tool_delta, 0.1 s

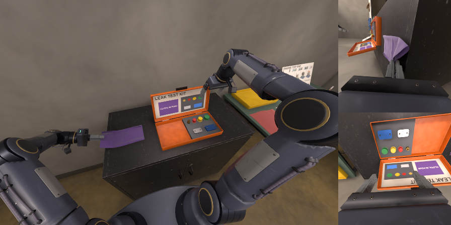R 233 368 524, -10 94 33, -96 0 -29, 104. L -418 607 388, 86 43 27, -41 90 -13, 3. Base. Camera 651, 0 70 71, 100 0 0

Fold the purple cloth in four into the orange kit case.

R500500500 L501464495484501500501 B500500500
